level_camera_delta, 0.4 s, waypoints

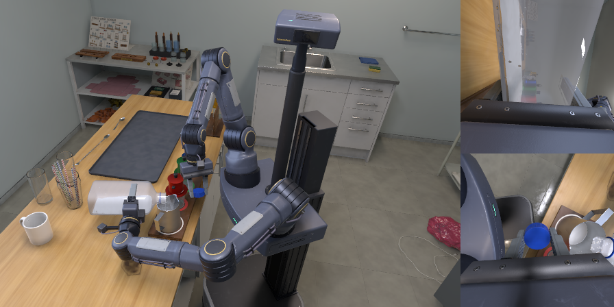R -67 815 916, 10 97 -24, -93 0 -37, 43. L -298 834 896, -11 0 99, 4 -100 1, 89. Base. Camera 992, 3 57 82, 100 -6 0

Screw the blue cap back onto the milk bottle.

R500500500500500500496 L500499500500500500497 B500500500
